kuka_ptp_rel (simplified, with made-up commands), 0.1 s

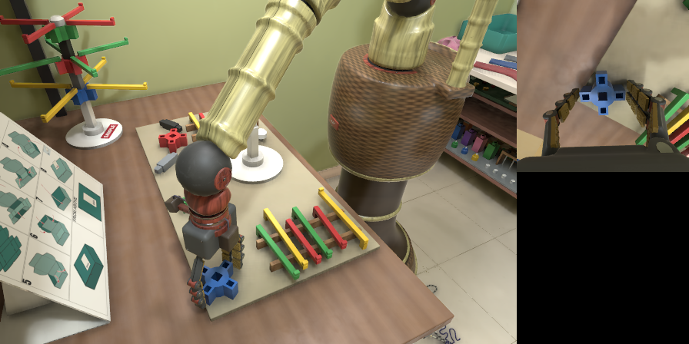R joints -37 68 3 57 0 51 -99, 659 478 36, 0 0 -100, -69 -72 0, 97. Torso joints 261. Base. Camera 685 897 634, -20 -76 -62, -97 25 0

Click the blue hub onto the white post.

PTP_REL {A1 -0.02, A2 0.14, A3 -0.03, A4 -0.15, A5 -0.06, A6 0.19, A7 0.05}
GRIP(57.3)
